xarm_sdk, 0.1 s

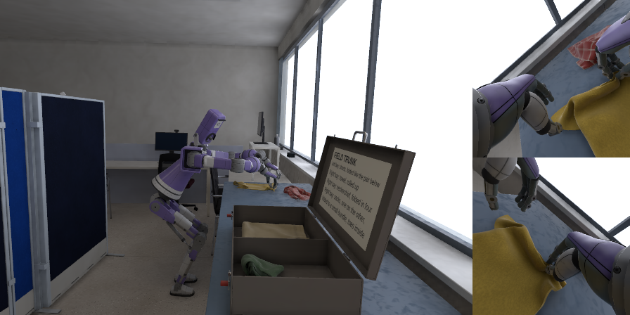R 665 -6 28, 11 2 -99, 98 19 11, 0, tips 17 45 122, 20 60 126, 3 56 124, -13 52 122. L 698 157 63, 7 -2 -100, -96 26 -8, 50, tips 15 -14 125, 21 -79 126, 4 -80 125, -12 -80 122. Base. Camera 337 -2341 543, 2 99 -12, 100 -2 3
right.set_servo_cartesian([665.4, -6.4, 28.3, 173.8, 0.1, 100.8])
right.set_gripper_position(0)
right.move_thumb(16.5, 44.6, 122.2)
right.move_index(20.4, 59.7, 126.0)
right.move_middle(3.0, 56.0, 124.4)
right.move_ring(-12.9, 51.7, 121.8)
left.set_servo_cartesian([697.7, 156.9, 62.9, -175.6, 0.0, -105.3])
left.set_gripper_position(445)
left.move_thumb(14.7, -14.3, 124.6)
left.move_index(21.0, -79.3, 125.7)
left.move_middle(4.2, -79.7, 125.0)
left.move_ring(-12.4, -80.0, 121.7)
base.move(0.0, 0.0, 0.0)

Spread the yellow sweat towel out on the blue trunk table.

right.set_servo_cartesian([665.3, -6.4, 28.2, 173.8, 0.1, 100.9])
right.move_thumb(20.3, 73.7, 105.4)
right.move_index(19.8, 35.5, 115.2)
right.move_middle(4.8, 47.1, 120.4)
right.move_ring(-12.9, 52.0, 121.8)
left.set_servo_cartesian([697.0, 157.5, 62.8, -175.9, 0.1, -105.5])
left.set_gripper_position(450)
left.move_thumb(14.8, -14.3, 124.6)
left.move_ring(-12.4, -80.1, 121.8)
base.move(-0.1, 0.0, 0.0)
